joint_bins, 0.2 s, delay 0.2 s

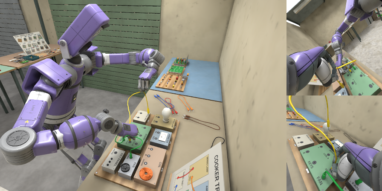R joints 80 74 -68 128 62 -42 43, 439 -165 70, -8 31 -95, 94 35 4, 0, tips 17 36 107, 21 52 109, 7 45 62, -10 43 56. L joints 113 33 -71 89 128 -69 -57, 480 -25 263, -3 -34 -94, 30 89 -33, 0, tips 17 -35 106, 20 -48 107, 7 -45 63, -10 -43 56. Torso joints 400. Base. Camera 622 -775 694, -16 85 -50, 98 19 1

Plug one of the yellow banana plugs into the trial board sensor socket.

128 128 128 128 128 128 128 2 128 128 128 128 128 128 128 128 128 128 128 128 128 128 128 128 128 128 128 1 128 128 128 128 128 128 128 128 128 128 128 128 128 128 128 128
